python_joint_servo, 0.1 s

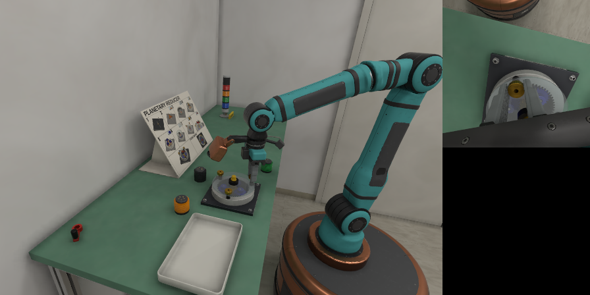R joints -31 -13 123 0 70 0, 441 227 76, 0 0 -100, -52 86 0, 24. Camera 281 969 537, 32 -85 -42, -93 -37 4
arm.servo_j([-0.538, -0.224, 2.151, 0.000, 1.216, -0.005])
arm.gripper.move(0.024)

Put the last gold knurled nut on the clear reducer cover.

arm.servo_j([-0.539, -0.223, 2.158, 0.000, 1.207, -0.004])
arm.gripper.move(0.000)
